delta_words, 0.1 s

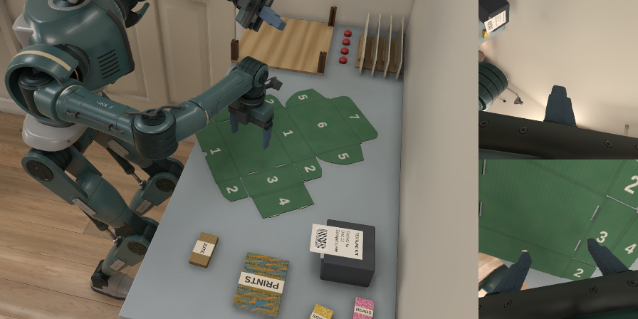R 30 906 951, -1 100 0, 81 1 -59, 90. L 93 604 1008, 52 1 -85, 44 -86 26, 0. Base. Camera 995, 0 72 69, 100 0 0

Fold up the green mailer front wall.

R right 20 down 12 away 13 cw 17 L left 61 down 9 near 22 tipaway 5 cw 16 tipright 11 B500500500
